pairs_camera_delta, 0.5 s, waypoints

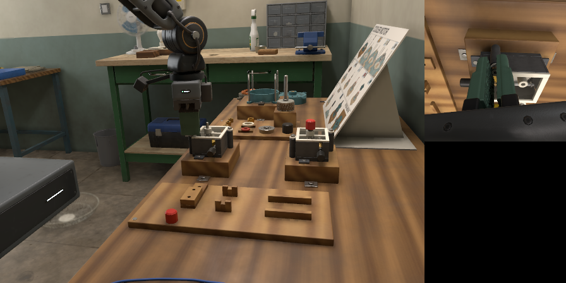R -46 -28 791, 5 95 30, 2 -30 95, 8. Base. Camera 308, -5 -95 -31

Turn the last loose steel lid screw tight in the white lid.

position x=+2 y=-1 z=+1 rotation rx=+3.6 ry=+66.3 rz=+21.2 grip=-8 | base forward=+0 left=+0 turn_left=+0.0
